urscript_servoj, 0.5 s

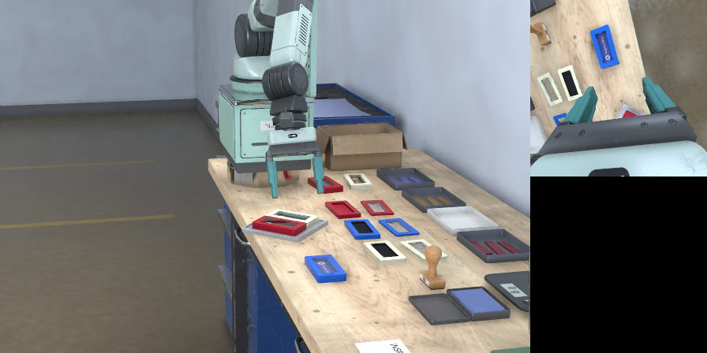R joints -96 53 -18 92 50 22 139, 48 584 135, -3 37 -93, 99 -10 -7, 81. Camera 457 2253 631, -19 -95 -26, -98 20 0
servoj([-1.6755, 0.9236, -0.3088, 1.5977, 0.8771, 0.3806, 2.4336])
rq_move(35)

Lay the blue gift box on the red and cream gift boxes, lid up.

servoj([-1.7494, 1.2810, -0.4604, 1.0489, 0.7774, 0.5812, 2.6630])
